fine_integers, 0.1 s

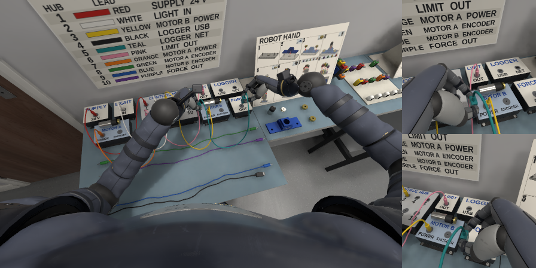R 538 -177 153, -13 58 -80, 97 22 1, 5, tips 15 32 124, 16 60 126, 7 44 65, -10 42 58, -22 41 53. L 502 12 152, 18 -54 -82, -95 -32 0, 5, tips 15 -33 125, 15 -60 126, 7 -45 66, -10 -42 58, -22 -41 53. Base. Head 0 63. Camera 114 0 667, 45 0 -89, 0 -100 0
53821,-17669,15262,-16131,-20298,-5416,502,1499,3206,12417,1571,6001,12554,673,4414,6504,-1035,4171,5789,-2202,4063,5253,50166,1150,15229,21947,-15788,6922,482,1479,-3264,12465,1539,-6022,12631,660,-4468,6564,-1020,-4220,5796,-2171,-4062,5273,0,0,0,-5,11008

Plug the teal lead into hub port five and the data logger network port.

53203,-17039,15126,-15994,-19679,-6134,0,1698,3905,12218,1670,5500,12453,669,4418,6522,-1051,4229,5753,-2108,4138,5185,51582,1843,15186,23378,-14167,7351,0,1563,-4060,12269,1646,-5213,12413,652,-4482,6494,-1007,-4211,5709,-2132,-4054,5268,1,0,-4,-2,11004
